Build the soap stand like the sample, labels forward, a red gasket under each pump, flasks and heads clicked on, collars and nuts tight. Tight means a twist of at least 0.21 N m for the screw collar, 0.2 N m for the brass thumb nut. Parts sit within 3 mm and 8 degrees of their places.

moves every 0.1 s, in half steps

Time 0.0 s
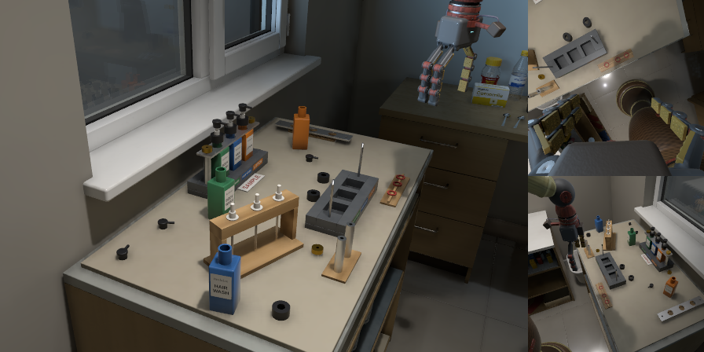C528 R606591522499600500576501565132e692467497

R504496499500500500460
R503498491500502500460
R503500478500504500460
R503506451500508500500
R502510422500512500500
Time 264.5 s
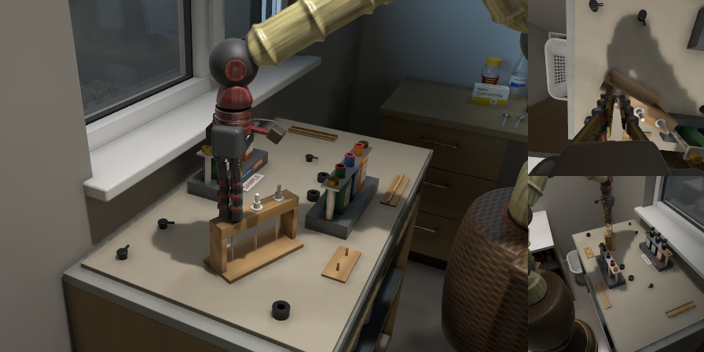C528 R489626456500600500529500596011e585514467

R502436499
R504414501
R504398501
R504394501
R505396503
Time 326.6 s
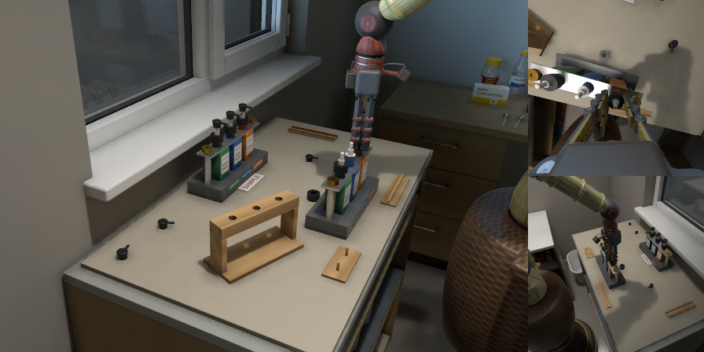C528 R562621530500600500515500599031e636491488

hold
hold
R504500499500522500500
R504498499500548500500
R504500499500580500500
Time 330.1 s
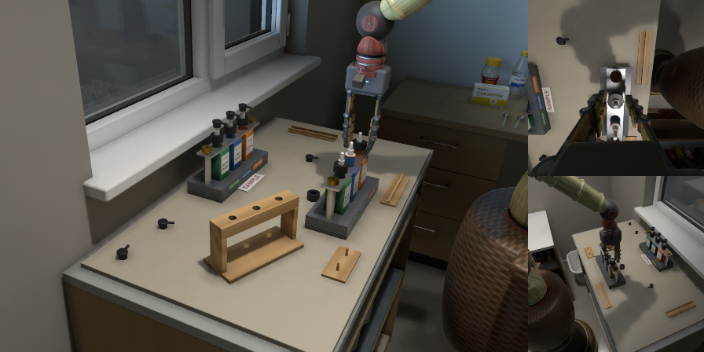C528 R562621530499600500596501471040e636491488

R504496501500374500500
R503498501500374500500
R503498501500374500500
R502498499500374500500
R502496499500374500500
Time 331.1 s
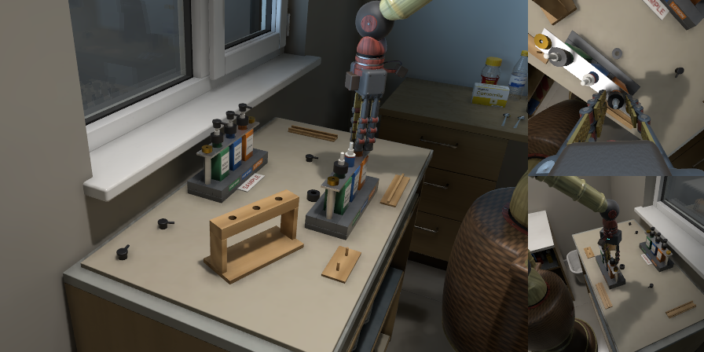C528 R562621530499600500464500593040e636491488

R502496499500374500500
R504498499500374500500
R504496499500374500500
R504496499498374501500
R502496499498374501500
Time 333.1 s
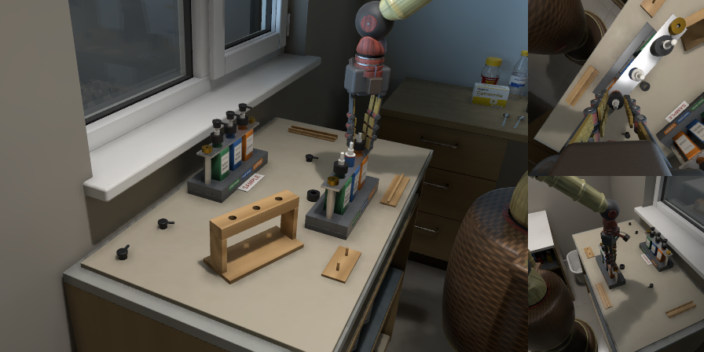C528 R562621530499600500401499486030e636491488

R504498501500626500500
R504498501500626500500
R504498501500626500500
R504498501499626498500
R504498501499626498500
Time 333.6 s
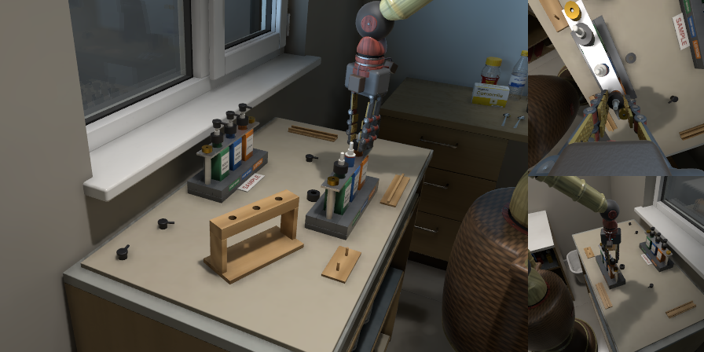C528 R562621530499600500435500576030e636491488

R504498501500626500500
R506498498500626500500
R506498498499626498500
R506498498499626498500
R506498498499626498500
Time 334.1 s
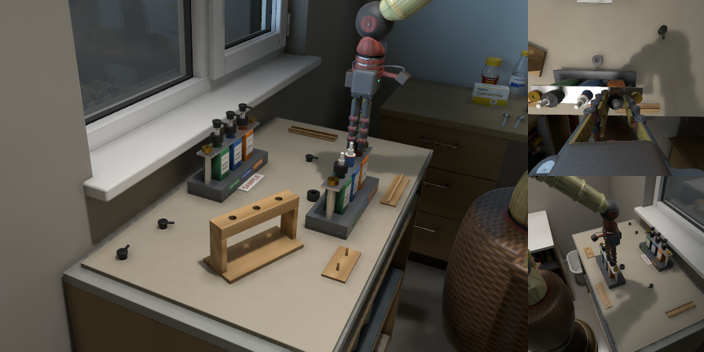C528 R562621530499600500540501592030e636491488

R506498498500626500500
R506498498500626500500
R506498498500626500500
R503498497499626498500
R503498497499626498500
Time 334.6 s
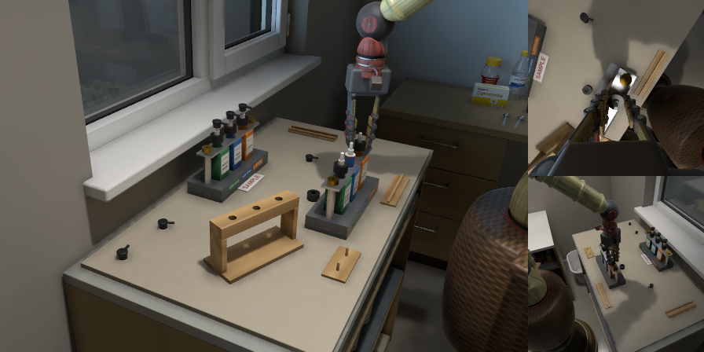C528 R562622530499600500600501494030e636491488

R503498497500626500500
R503498497500626500500
R503498497500626500500
R504498499500626500500
R502498499500626500500
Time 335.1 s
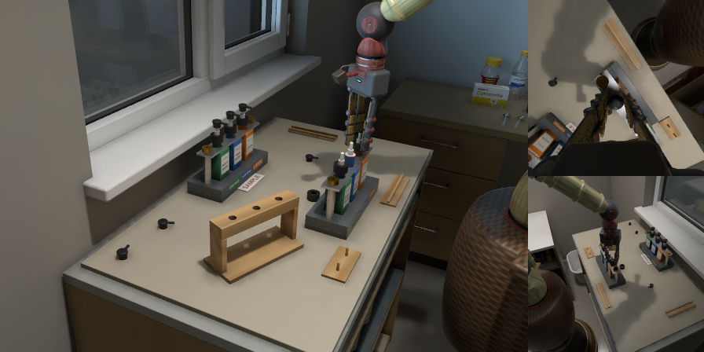C528 R562622530499600500549501413030e636491488

R502498499500622500510
R502498499500600500509
R502496499500574500500
R502496499500542500500
Re488496508
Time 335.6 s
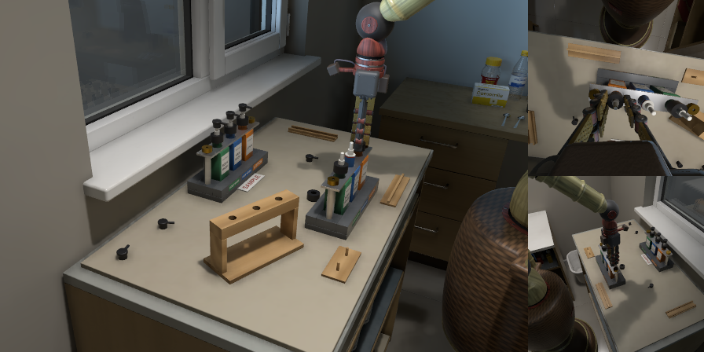C528 R562622530499600500473500404033e636491488

hold
hold
hold
hold
R504498499500476500500
R504498499500450500500
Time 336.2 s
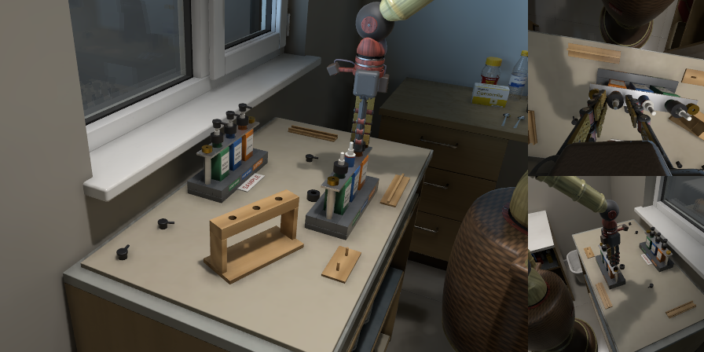C528 R562622530499600500478500403040e636491488

R503498501500418500500
R503496501498398501500
R504496501498386501500
R504496499500382500500
R504498499500382500500
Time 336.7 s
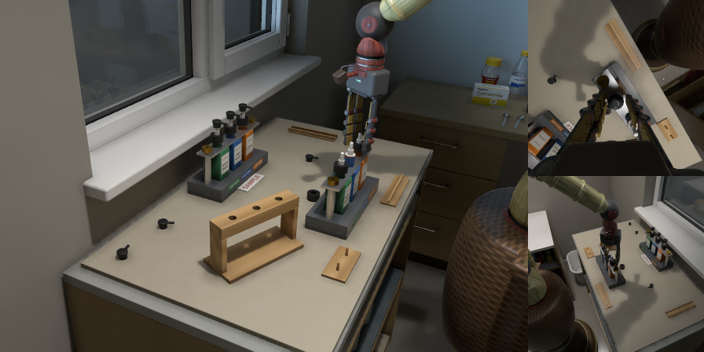C528 R562622530499600500561500421040e636491488

R502498499500382500500
R503496501500382500500
R503496501500382500500
R504496501498384501500
R504498501498384501500
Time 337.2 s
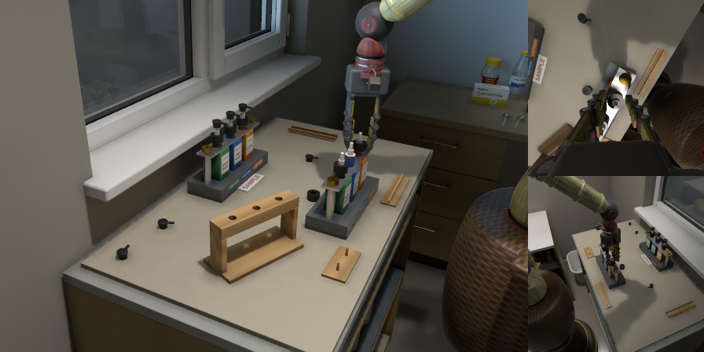C528 R562622530500600500599500512040e636491488

R503496501500382500500
R502496499500382500500
R502496499500382500500
R502498499500384500500
R503498501500382500500
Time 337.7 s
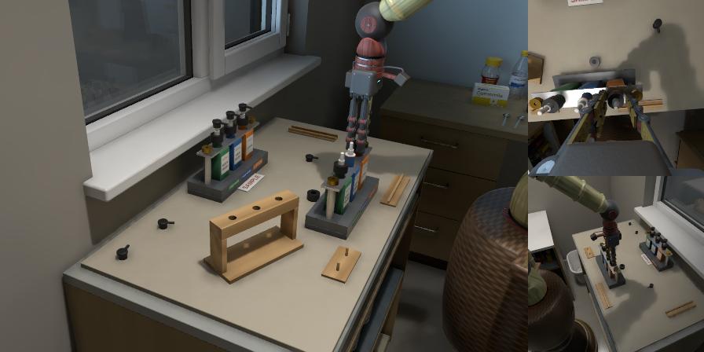C528 R562622530500600500540500592040e636491488

R503496501498382501500
R502496499498382501500
R502496499501384502500
R504498499501384502500
R504498499500382500500
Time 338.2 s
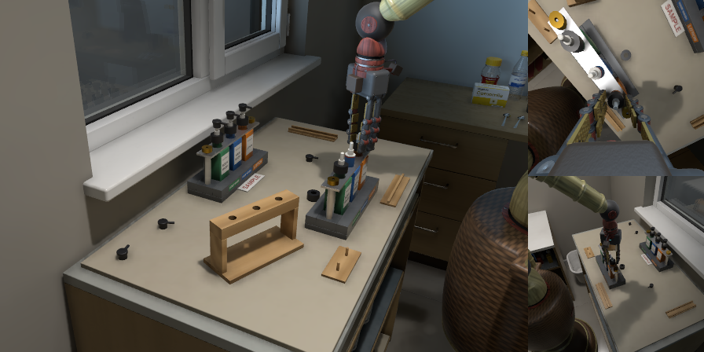C528 R562622530499600500441500581040e636491488

R502496499500382500500
R500496500500382500500
R502496499500382500500
R504498499500386500483
R504498499500406500500
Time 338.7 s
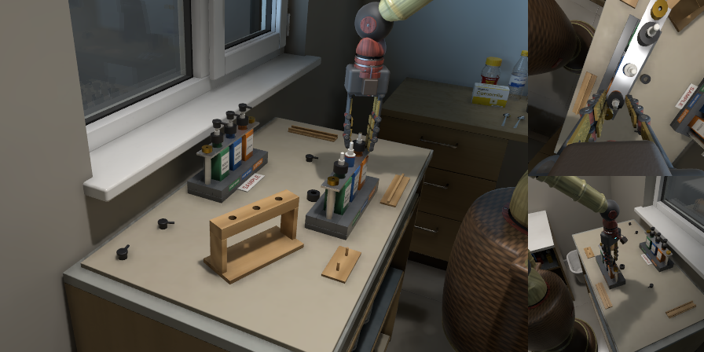C528 R562622530500600500401500490040e636491488

R504496499498432501500
R502496499498462501500
hold
hold
hold
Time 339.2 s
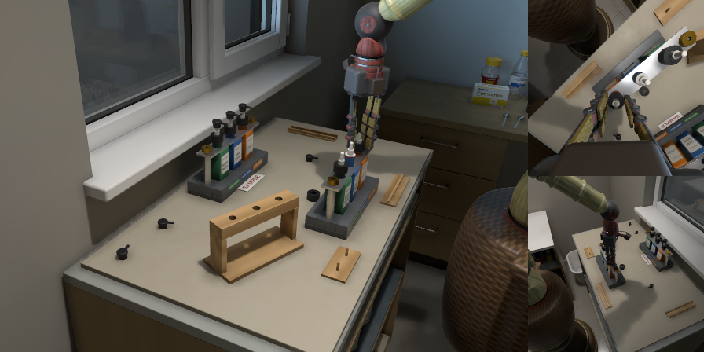C528 R562622530500600499409500459031e635491488

hold
hold
hold
R503498501501524502500
R503498501501552502500
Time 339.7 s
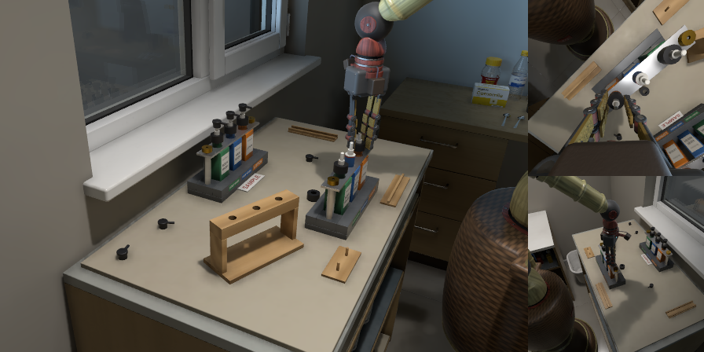C528 R562622530500600499407499464031e635491488

R503498501502584499500
R503498501502606499500
R503498501502618499500
R504498501500622500500
R504498501500622500500
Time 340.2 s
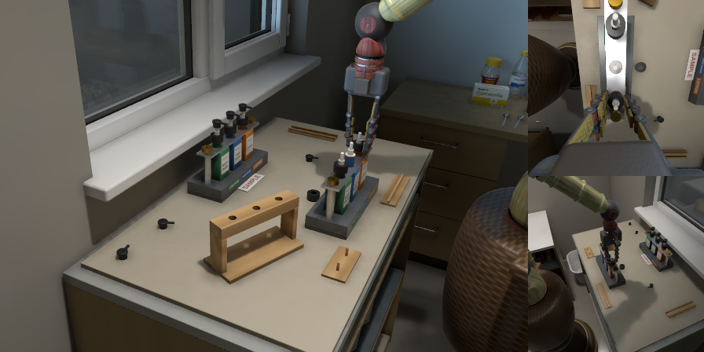C528 R562622530499600500414500551031e635491488

R504498501500622500500
R504498501502622499500
R504498501502622499500
R504498501500622500500
R504498501500622500500
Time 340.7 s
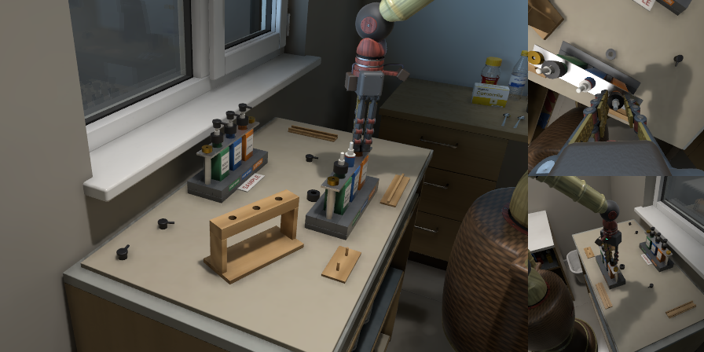C528 R562622530499600500505500600031e636491488

R504498499500622500500
R504498499500622500500
R504498499500622500500
R504498499500622500500
R504498499500622500500
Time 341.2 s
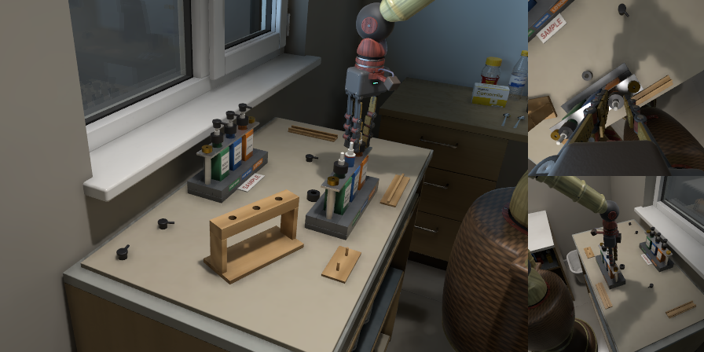C528 R562622530499600500590501543031e636491488

R504498499499622498500
R504498499499622498500
R503498497500618500500
R503498497500600500500
R504496499500576500500
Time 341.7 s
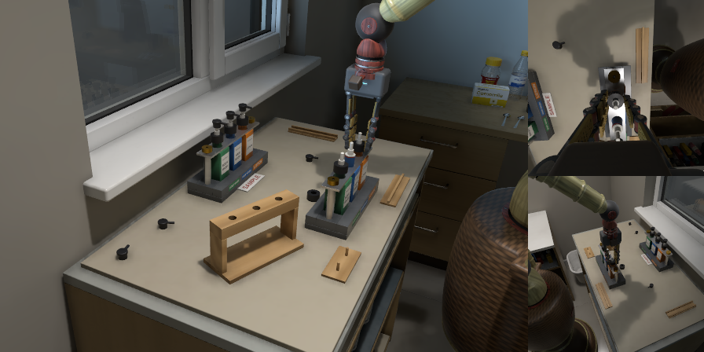C528 R562622529499600500585501447031e636491488

R505496503500544500500
hold
hold
hold
R506496500500502500510
R506496500500502500509e487496506
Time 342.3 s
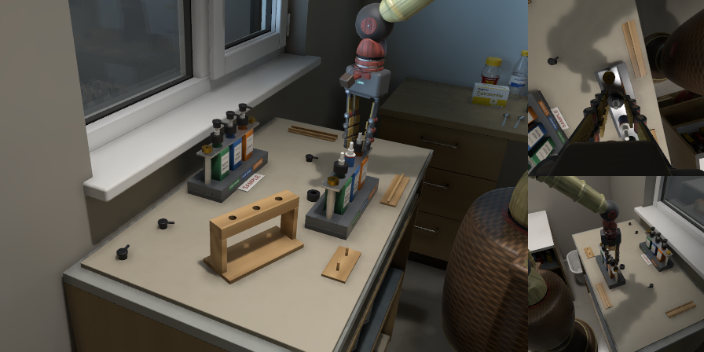C528 R562622530499600500574501433031e636491488

hold
hold
R503498501500502500500
hold
hold
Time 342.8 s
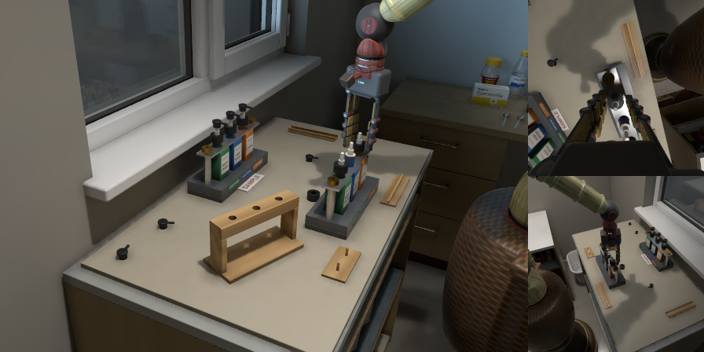C528 R562622530499600500573500432040e635491488

hold
R504496499
hold
hold
R502482499
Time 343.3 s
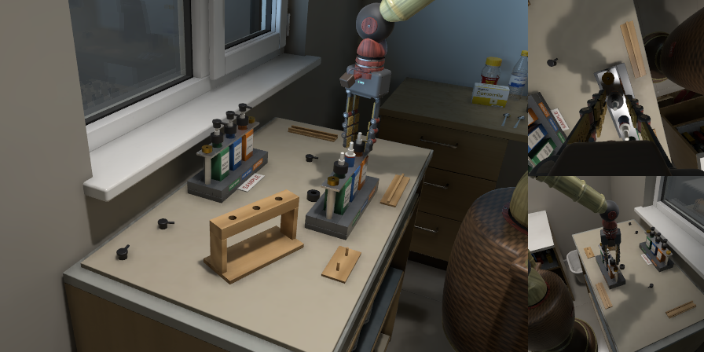C528 R562622530499600500573500432040e636491488

R502464499
R502432499
R500412500500504500500
R482418497500518500500
R462446493500534500500
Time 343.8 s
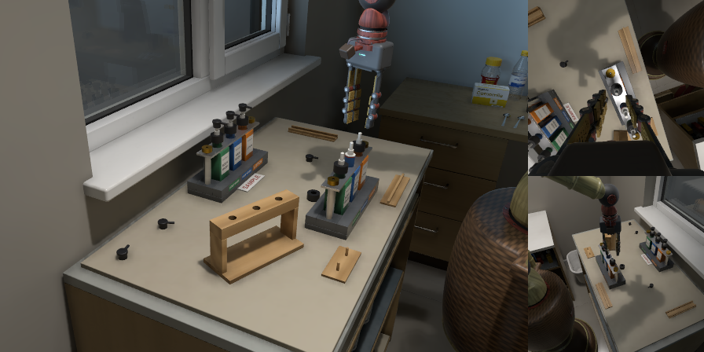C528 R560605529499600500567501426040e642488484

R433490488499556498500
R413526486500574500500
R411564485500578500500
R424586485501570502500
R449608487499550503500
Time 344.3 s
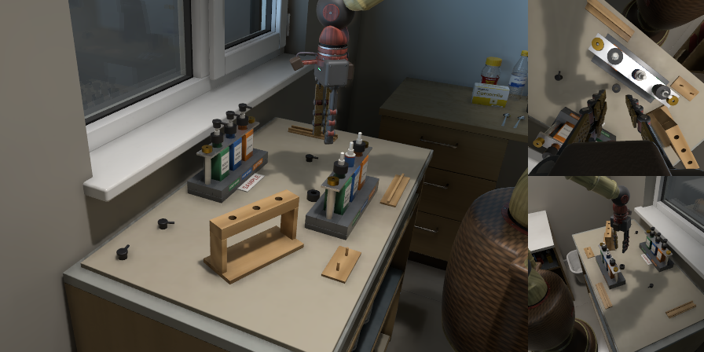C528 R539618526500600500514500401040e623494490

R474618492499530503500
R492614496
R499598498
R504570499501500504500
R504544499
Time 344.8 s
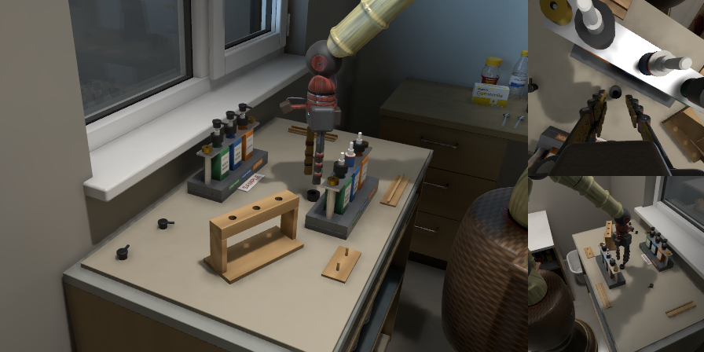C528 R536643525500600500506500400040e609503496

R504520499
R504510501
R503502501
hold
R502498499
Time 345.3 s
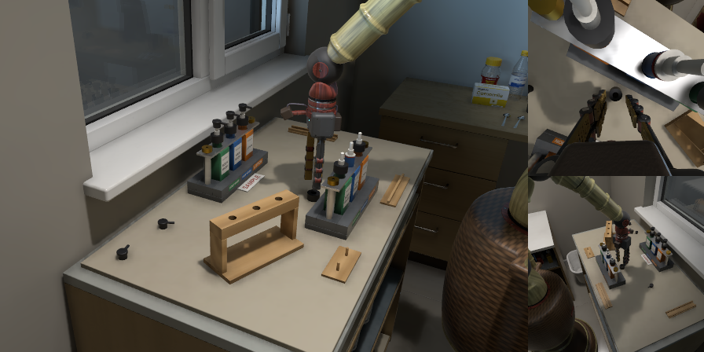C528 R536645525499600500506500400040e607504496

hold
hold
hold
R503510501
R501524502
R503540501
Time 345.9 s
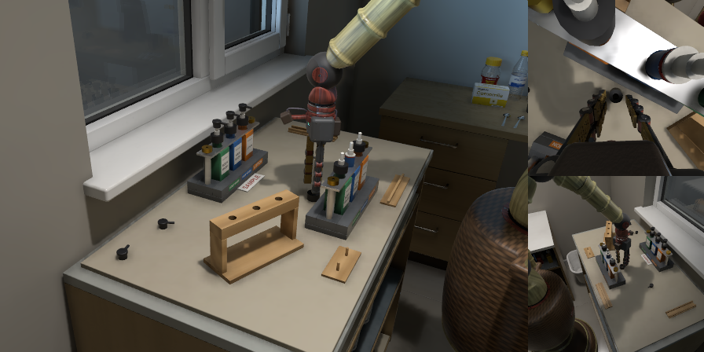C528 R536648526499600500506500400040e605505497

R502542499500500500483
R504534499
R502516499
R504504499
hold
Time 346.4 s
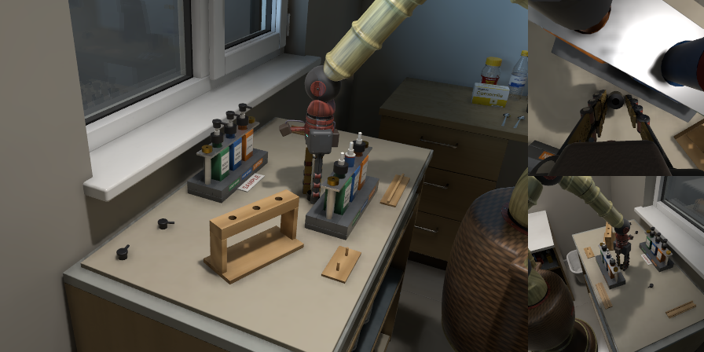C528 R536656526499600500506500400035e601509498

hold
hold
hold
hold
R503482501
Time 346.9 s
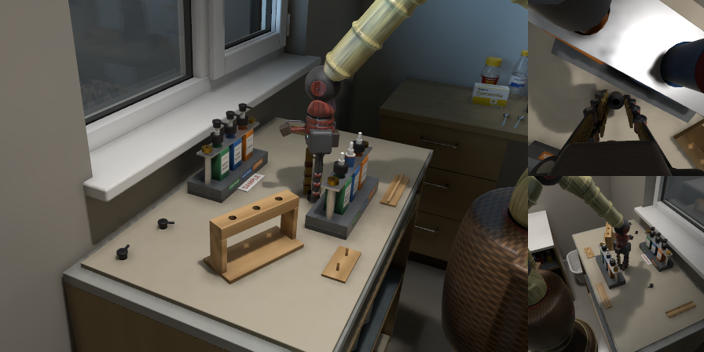C528 R536655526499600500506500400031e601509498

R503462501
R503430501
R502406499500500500490
R502390499500498500500
R504390499499494498500
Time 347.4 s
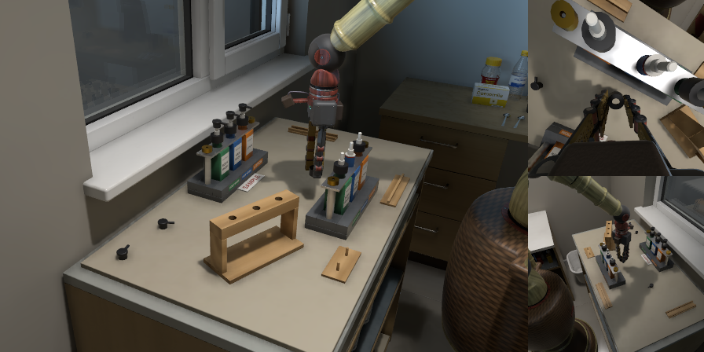C528 R537635525499600500507500400031e611501495

R506390498499484498500
R510390497499472498500
R516388493500450500500
R524392490500430500500
R527406487499410498500
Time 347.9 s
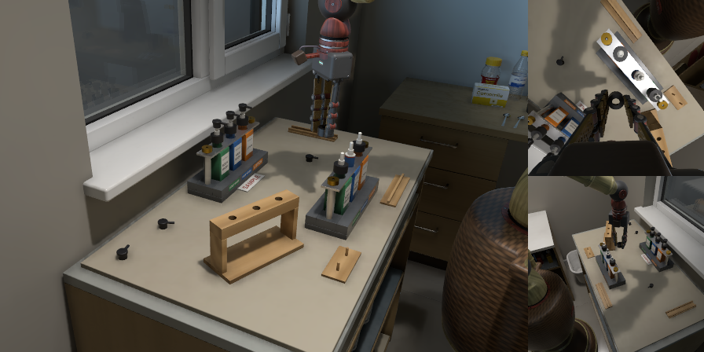C528 R540608524499600500546501411031e626492488

R530424484499398498500
R530440484499394498500
R532446483499392498500
R534448483499392498500
R534448483499392498500
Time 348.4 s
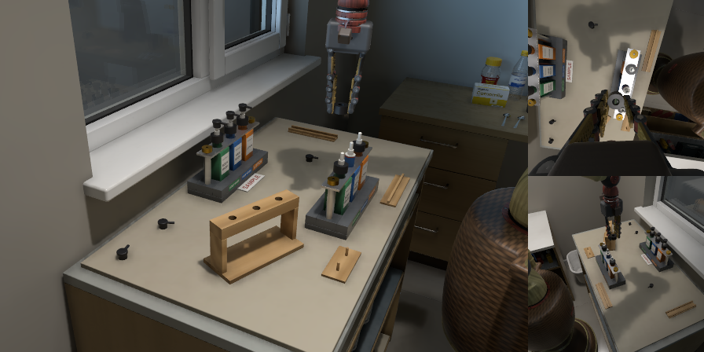C528 R548594519499600500599501486031e638488483

R534454483497392499500
R533472485497396499500
R529520486500408500500
R522566489500426500500
R514586491499456498500
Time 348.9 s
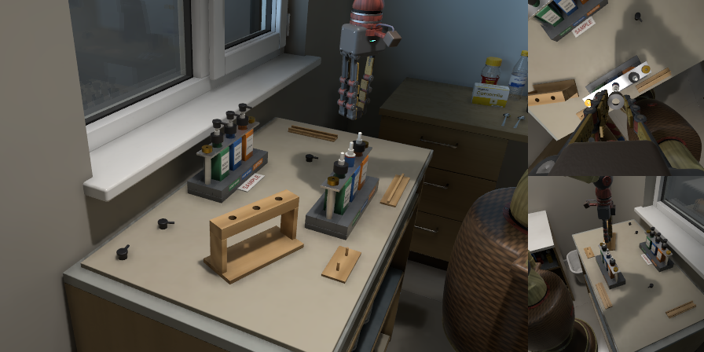C528 R554598516500600500580500560031e644487481

R507574496500482500500
R504548499
R504520501
R506504500
hold
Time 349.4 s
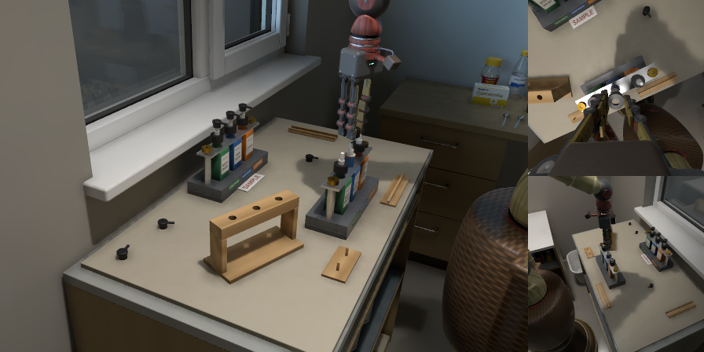C528 R555608515499600500578500563031e641489482

hold
hold
hold
hold
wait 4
R502506499
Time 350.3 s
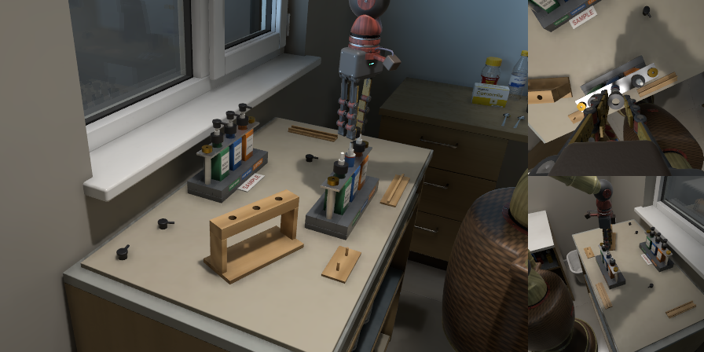C528 R555607515500600500578500563031e641489482

R501518497
R503534497
R503540497
R503536497
R503526497
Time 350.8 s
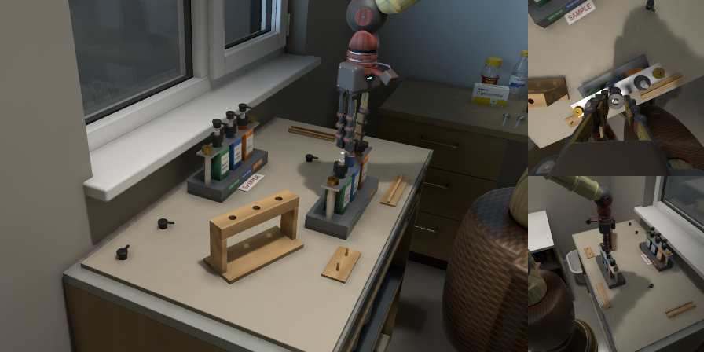C528 R554616515500600500578500563031e637490484

R504514499
R504508501
R504504501
R504504499
R502502499
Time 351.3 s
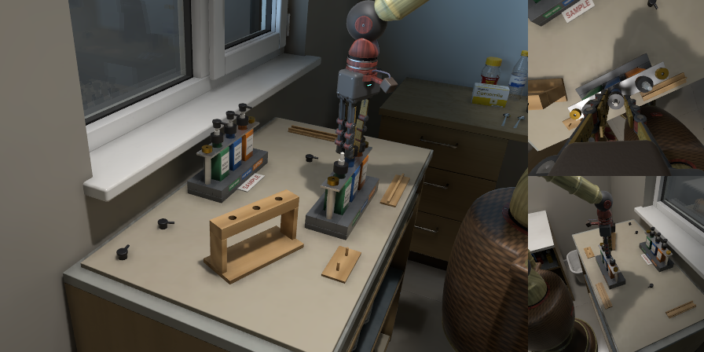C528 R555619515500600500578500563031e635491484

R502502499
R503500501
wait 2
R504502501
hold
R504506501
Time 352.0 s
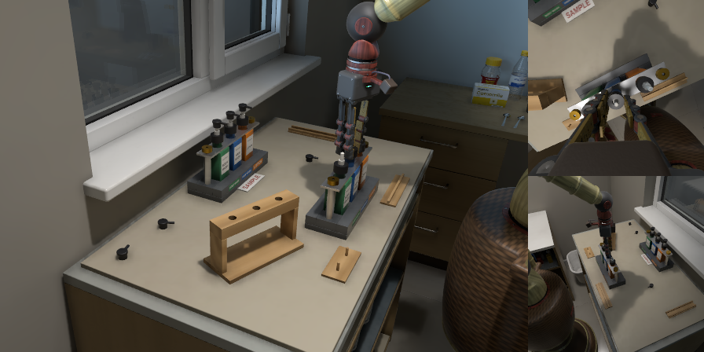C528 R554619515499600500578500563031e635491484

R503510501
R503512501
R504512501
hold
hold
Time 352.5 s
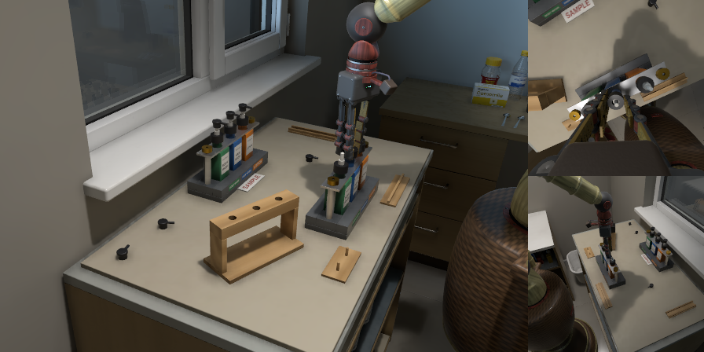C528 R554620515499600500578500563030e634491484

R504504501496500501500
R504498501496500499500
R504496501
hold
hold
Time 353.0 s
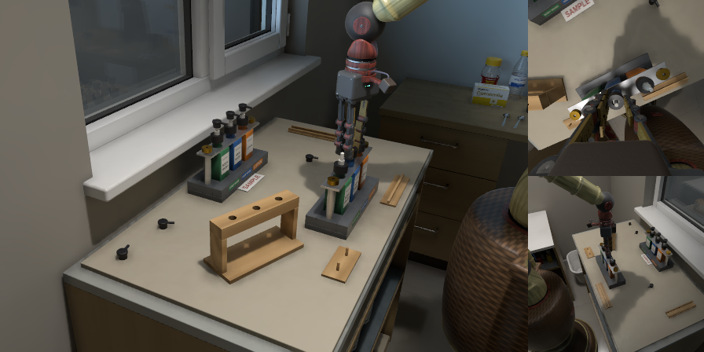C528 R554620515500600498578501563030e634491485

R504498501
hold
R503500501
hold
hold
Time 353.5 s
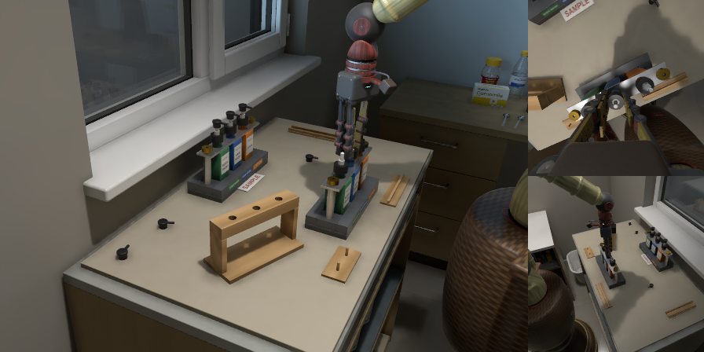C528 R555620515500600499578501563030e634491485

R504498501
R504502501
R503504501
R502506499
hold
hold
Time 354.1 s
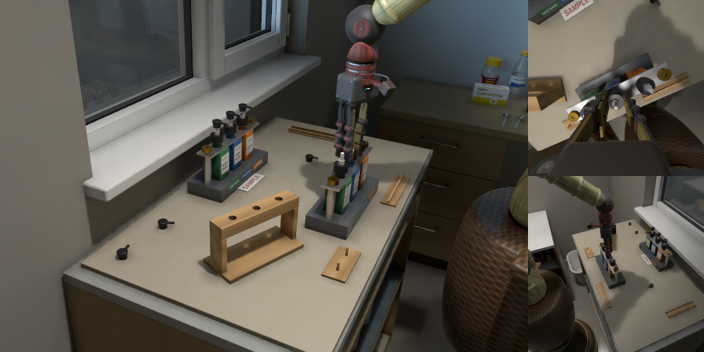C528 R554621515500600498578502563030e634491485

R504500499500522500500
R502498499500548500500
R504498499500578500500
R504498499500600500500
R504498499500610500500
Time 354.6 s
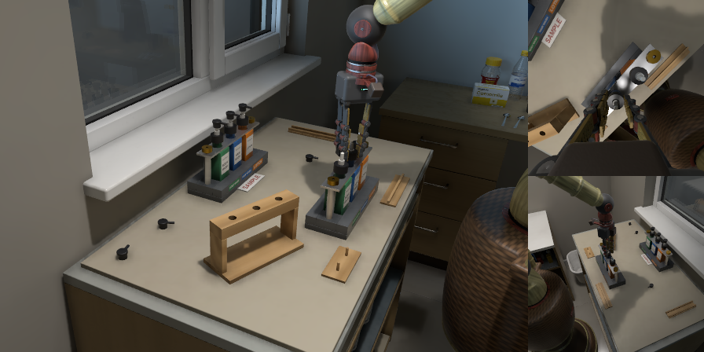C528 R554621515499600498598502518030e634491485

R504498499502612499500
R504498499502614499500
R502498499500614500500
R502498499500614500500
R502498499500612500500
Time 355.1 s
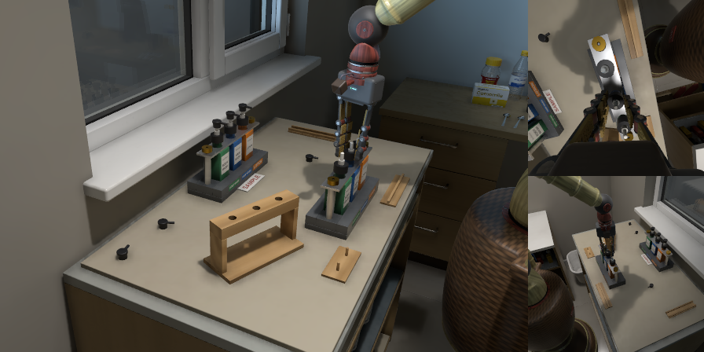C528 R554621515498600500568501427030e635491485

R502498499500612500500
R502498499500610500500
R502498499500592500500
R502498499500568500510
R502498499500536500500
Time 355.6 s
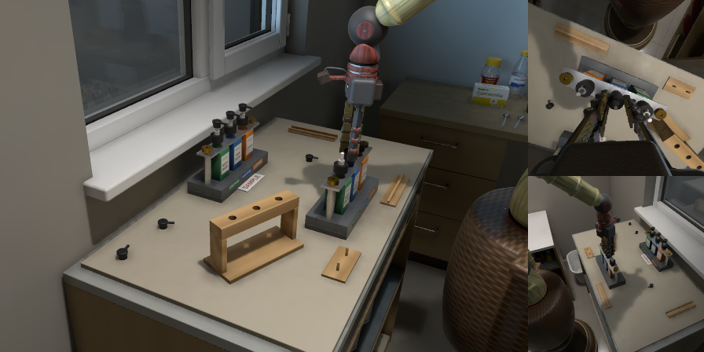C528 R554621515498600501491501400030e635491484

R502498499500514500500
hold
hold
hold
R504496499500496500500
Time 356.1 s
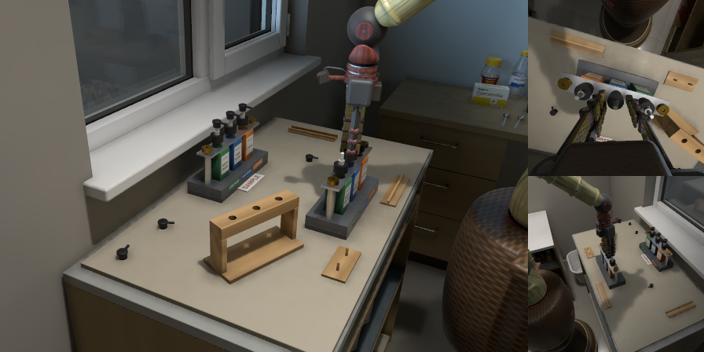C528 R554622515498600501485501401041e635491484

R504496499500474500500
R504496499499448498500
R503496501499414498500
R503496501499390498500
R504494501500378500500
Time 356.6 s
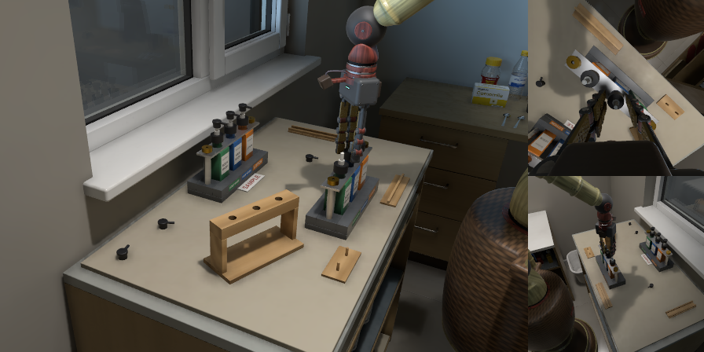C528 R554622515499600500539501408041e634491485

R504494501500374500500
R504494501500374500500
R502496499499374498500
R502496499499374498500
R503498501500374500500
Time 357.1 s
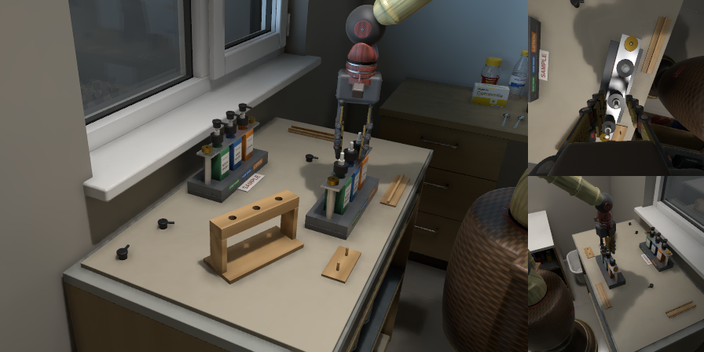C528 R554621515500600500600500494041e634491485

R504496501500374500500
R504496501500374500500
R502496499500374500500
R502498499500374500500
R502498499500374500500
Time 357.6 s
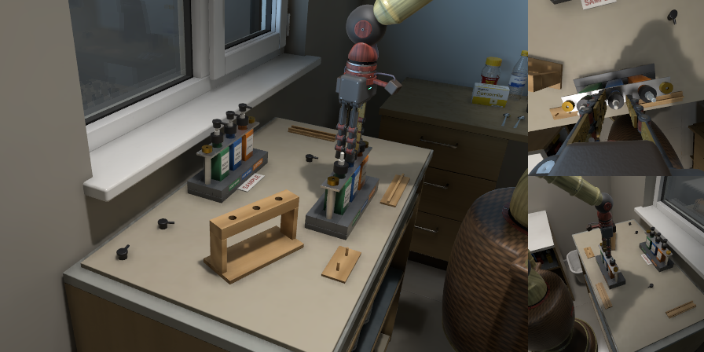C528 R554621515499600500549500587041e634491485

R503498501500374500500
R503496501500374500500
R502496499500374500500
R502496499500374500500
R504498499500374500500
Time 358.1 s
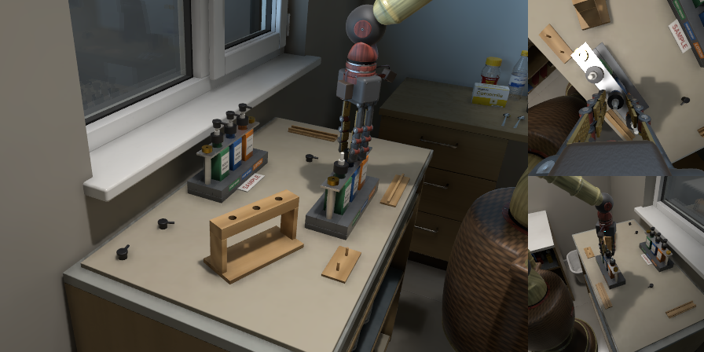C528 R554621515499600500443500582041e634491485

R504498499500374500500
R502496499500374500500
R502496499500374500500
R504496499500376500500
R504498499500376500500
